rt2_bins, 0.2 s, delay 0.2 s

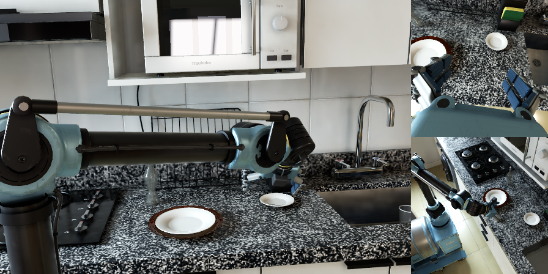R 686 -473 149, 74 2 -67, -7 -99 -11, 120. Camera -305 -233 518, 97 -7 -22, -8 -100 -3

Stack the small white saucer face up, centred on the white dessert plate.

0 162 116 113 126 139 114 0
